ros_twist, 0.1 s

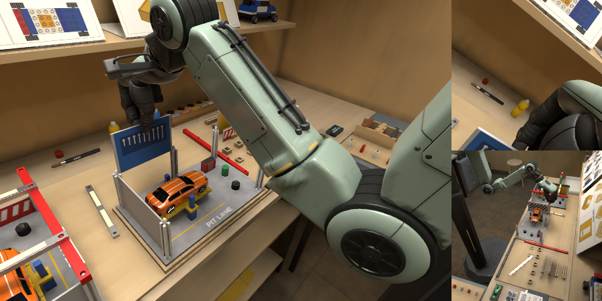R 469 -317 1022, 4 -8 -100, 63 -77 8, 0, tips 18 46 148, 30 62 149, 8 65 150, -14 52 67. Base. Camera 326 148 1292, -6 -82 -57, -100 2 8

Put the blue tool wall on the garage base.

twist: {linear: {x: -0.001, y: -0.001, z: -0.021}, angular: {x: 0.00, y: 0.00, z: 0.00}}
gripper: {position: 0.000}
thumb: {thumb_x: 0.000, thumb_y: 0.000, thumb_z: 0.000}
index: {index_x: 0.000, index_y: 0.000, index_z: 0.000}
middle: {middle_x: 0.000, middle_y: 0.000, middle_z: 0.000}
ring: {ring_x: 0.000, ring_y: 0.000, ring_z: 0.000}
cmd_vel: {linear: {x: 0.000, y: 0.000}, angular: {z: 0.00}}
